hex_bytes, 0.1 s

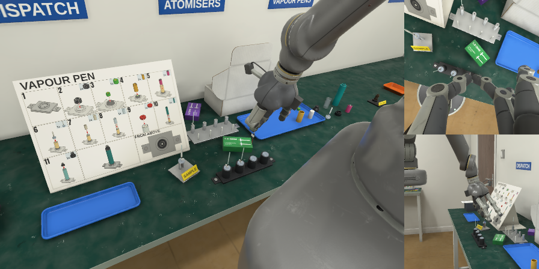R 181 395 571, -13 96 26, 71 -9 70, 0, tips 0 -11 176, 30 107 171, 0 9 178, -30 95 176. Camera 1354, 3 61 79, 100 -6 0

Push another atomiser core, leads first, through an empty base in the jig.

7B87D984F800800800FFF800800800800800800800800800800800800
